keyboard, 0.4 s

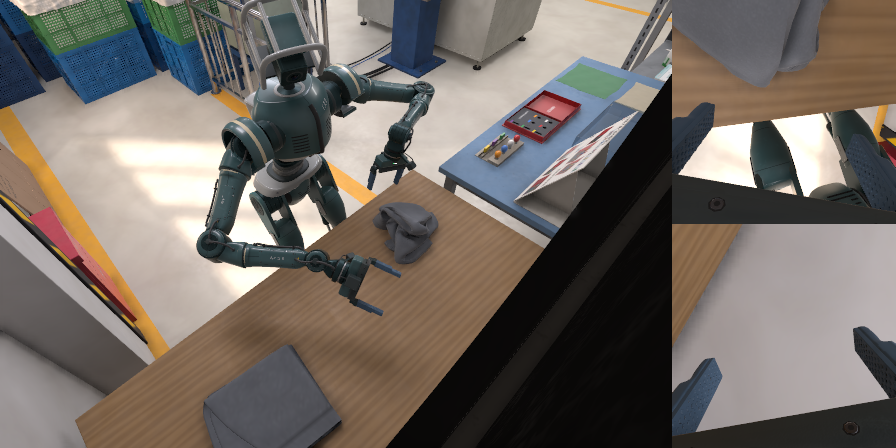R 95 915 528, 90 21 -39, 40 -76 52, 110. L 128 997 1035, -22 97 -12, -85 -25 -46, 110. Base. Camera 1945, -4 76 65, 100 5 0

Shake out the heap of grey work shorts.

R> d43 f70 w89 i42 e11 j9
